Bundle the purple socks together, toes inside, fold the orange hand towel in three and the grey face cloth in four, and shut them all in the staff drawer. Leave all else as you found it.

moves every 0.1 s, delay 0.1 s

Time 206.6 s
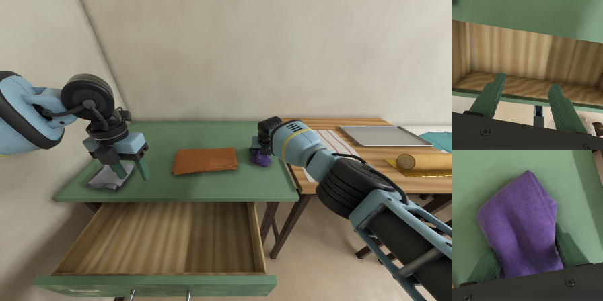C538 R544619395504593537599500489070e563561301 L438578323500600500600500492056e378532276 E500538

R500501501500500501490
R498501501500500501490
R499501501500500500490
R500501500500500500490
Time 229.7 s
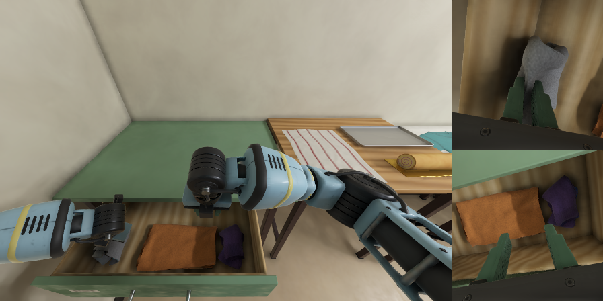C538 R488606313492598518600508500044e568567299 L397645313448584517585553500011e370561266 E500538

L520522500
L518521500500500498500e514510514
L518521500500500496500e511509510
L517521500500500495500
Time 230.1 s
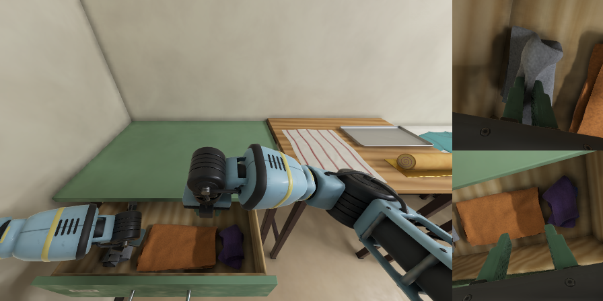C538 R488606314492598518600508500044e568567299 L405655313451585517586550500011e376566272 E500538

L517520499500500494529
L513515500500500495500
L509510500500500497500
L507503500
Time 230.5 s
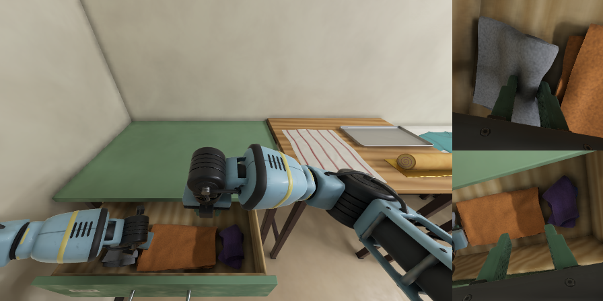C538 R488606314492598518600508500044e568567299 L411662313456588517590545499040e379570273 E500538

L507498500500500499500
L505498500
L502499500
hold
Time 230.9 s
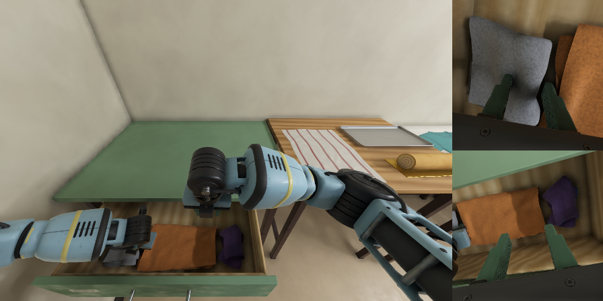C538 R488606314492598518600508500044e568567299 L413661313457589517590544499040e380570274 E500538

hold
R500500499500500499494 L500498500
R499502490 L504490500
R499504479501500499489 L508478500
R498506467502500498500e495498501 L507463500
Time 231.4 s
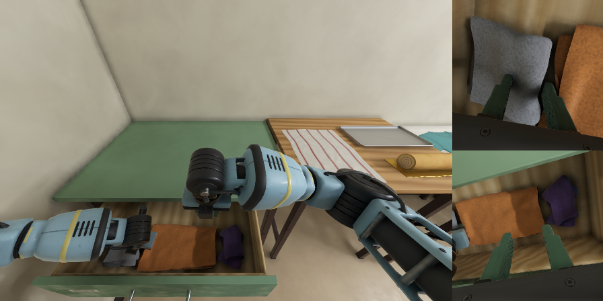C538 R488607311493598518600507500031e567568299 L414658313457589517590544499040e379569274 E500538

R497507457502500497489e491490503 L503451500e490475498
R497508453502500497500e487484504 L499446500e488472496
R498509453502500497492e483488502 L497446500e487474492
R498509453502500497500e478487502 L498451500499500495500e484477485
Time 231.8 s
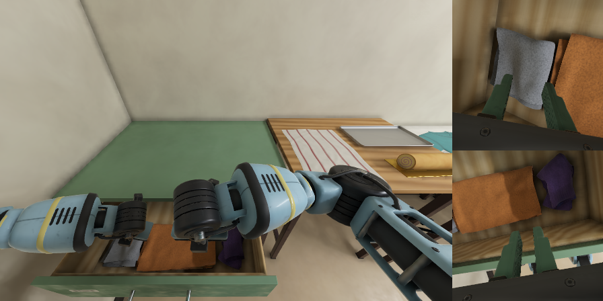C538 R487610293497598521600504500009e562563300 L416637313457589517590543500040e374558272 E500538

R498511455502500497493e474492500 L498454501499500488500e480477477
R497517464e477505497 L498460500499499484500
R496525472500500498500 L499460501499499482500
R495535483500500499500 L500461501499499481500
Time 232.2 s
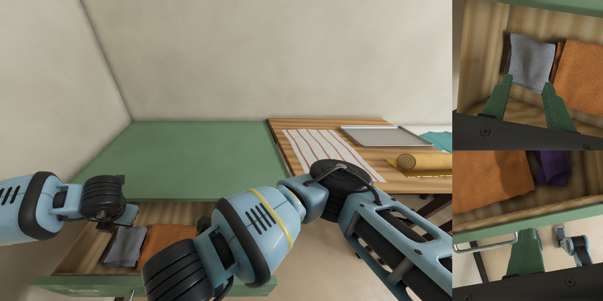C538 R485616275500597524600500500000e552564299 L415618313474595516597526500040e365549261 E500538

R494540493 L499463501499499482500
R495533498 L499472501499500486500
R497522499 L500481501499500491500
R499512500 L500491501499500495500
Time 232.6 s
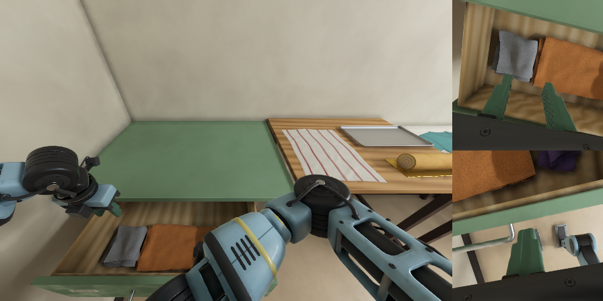C538 R483631272501597524600499500000e549572297 L415603313497599515600503500040e361546251 E500538

hold
R500500500
L500500500
hold
hold
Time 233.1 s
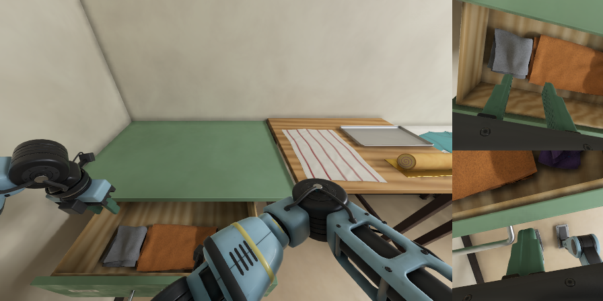C538 R483633272500597524600500500000e549572296 L415602313500599514600500500040e360546251 E500538

R500500504
R500500510
R500500520501500500500
R500500530
R500500544503500500500e513488505
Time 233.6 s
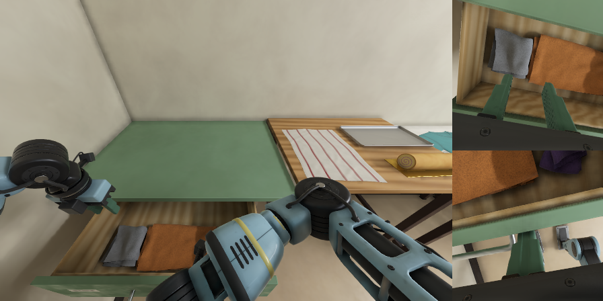C538 R483633277500597524600499500000e552571297 L415602313500599514600500500040e360546251 E500538

R500500552504500500500e513486505
R500500555505500500500e511488504
R500499555505500500500e510490504
R500499554504500500500e507492503
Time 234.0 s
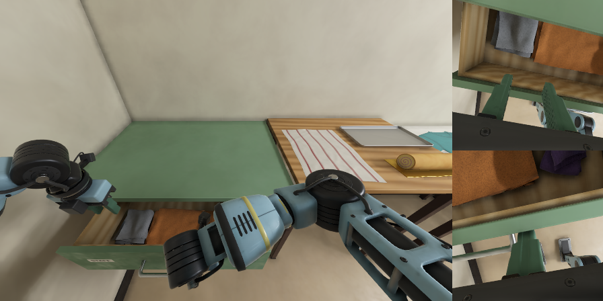C538 R483633298501596529600499501000e557566299 L415602313500599514600500500040e360546251 E500538

R499499553504501501500e504493502
R499499553505501501500
R499499550505500500500
R500499543
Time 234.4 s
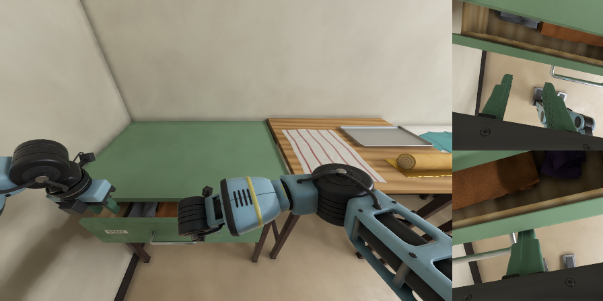C538 R483633320500594534600500500000e558564300 L415602313500599514600500500040e360546251 E500538

R500499534503500500500
R500500523
R499500514
R499500506
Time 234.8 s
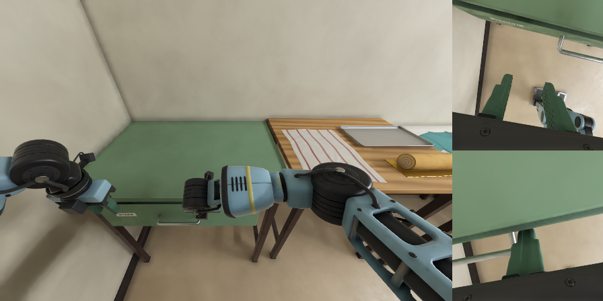C538 R483633333501593537600499500000e556564300 L415602313500599514600500500040e360546251 E500538

hold
R500500500
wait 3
R500500502
R500500504
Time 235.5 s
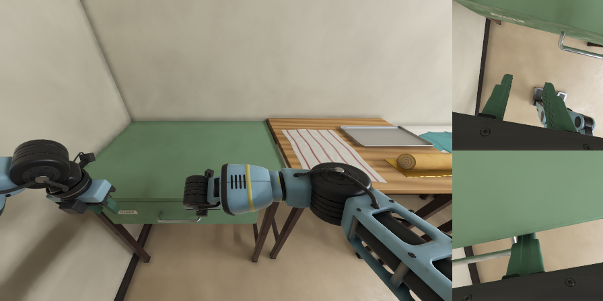C538 R483633334501593537600499500000e556563300 L415602313500599514600500500040e360546251 E500538

R500500506
R500500507
R500500507
R500500507
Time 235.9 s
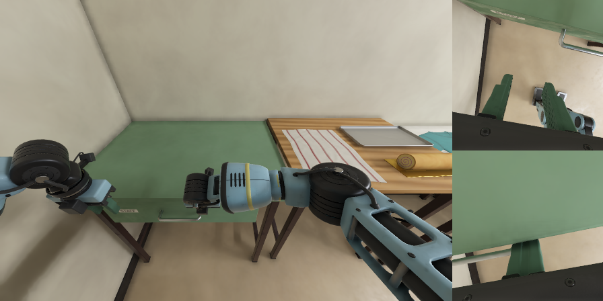C538 R483633336501593536600499500000e556564300 L415602313500599514600500500040e360546251 E500538

R500500501500500500500
R500500501501500500500
hold
hold
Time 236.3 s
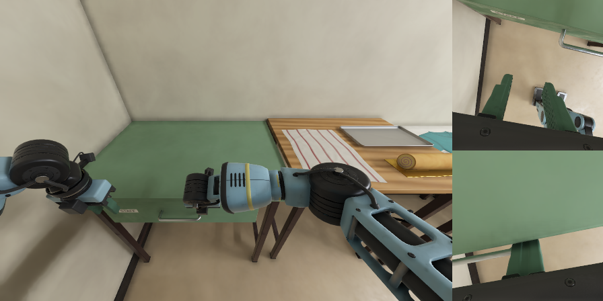C538 R483633336501593537600499500000e556564300 L415602313500599514600500500040e360546251 E500538

R500500501
hold
R500500500
R500499496
R500498489
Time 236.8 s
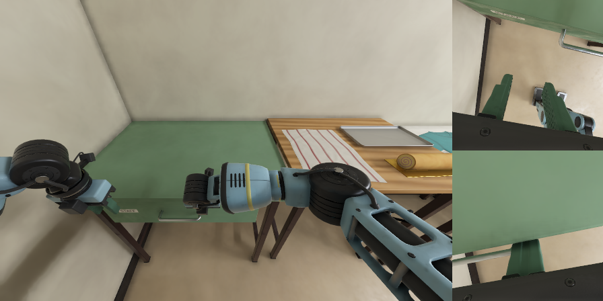C538 R483633335501593537600499500000e556563300 L415602313500599514600500500040e360546251 E500538

R500492479
R500485471500500500540
R500474466
R501466465500500500500
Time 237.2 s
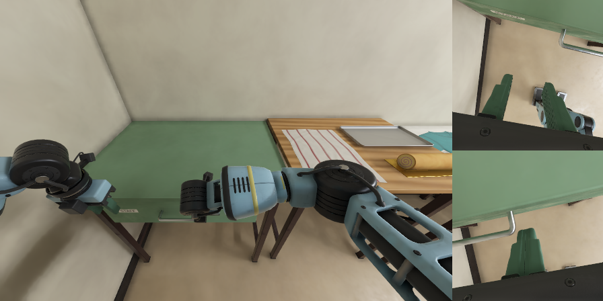C538 R483626324500593537600500500013e558561300 L415602313500599514600500500040e360546251 E500538

R501461468
R501463473
R500469480e498482502
R500479487e498486501
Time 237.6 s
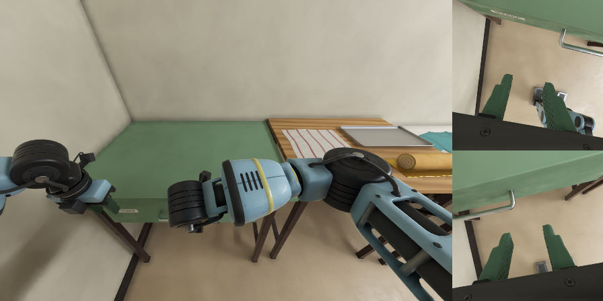C538 R483610312500592538600500500040e559553301 L415602313500599514600500500040e360546251 E500538

R500490493
hold
hold
hold
hold
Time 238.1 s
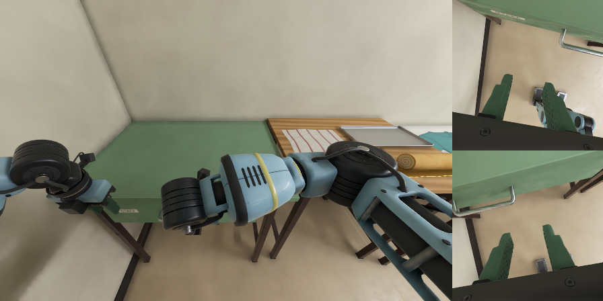C538 R483608310500593538600500500040e559551301 L415602313500599514600500500040e360546251 E500538

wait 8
R500499500
hold
hold
hold
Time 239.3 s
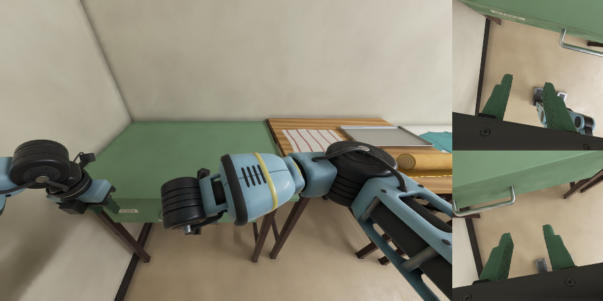C538 R483608310500593538600500500040e559551301 L415602313500599514600500500040e360546251 E500538

done
